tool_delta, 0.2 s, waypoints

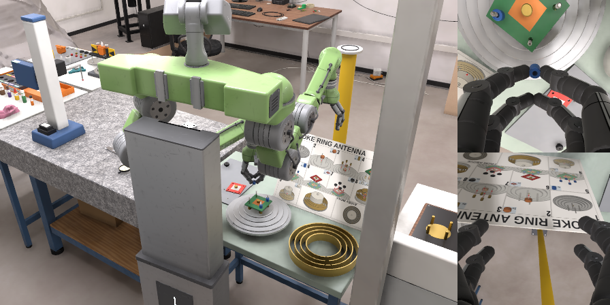R 353 795 1579, 0 100 0, -88 0 47, 100, tips 18 -58 146, 18 58 147, -18 58 147, -18 -58 147. L 78 990 1493, 0 100 1, -100 0 -4, 8, tips 18 13 147, 18 -11 147, -18 -6 146, -18 7 146. Base. Camera 1139, -1 50 86, 100 2 0

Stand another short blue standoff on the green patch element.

R500500500500500500501t500500501i500500500m500500500r500500500 L525497493500501485492t500495498i500507497m500505497r500495498 B500500500
